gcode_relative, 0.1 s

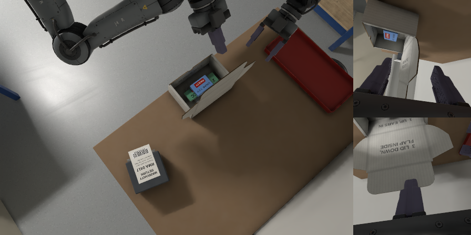R 531 10 293, 69 -4 -72, 5 100 0, 0. L 587 159 180, 9 -80 -59, 99 11 0, 70. Base. Camera 720 -323 939, -18 16 -97, 65 76 0

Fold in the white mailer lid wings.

T1 G91 G1 X6.2 Y5.0 Z3.3 A0.0 B-0.3 C-0.1 S0.0
T2 G91 G1 X4.5 Y-3.5 Z0.1 A0.5 B0.0 C-2.6 S70.3
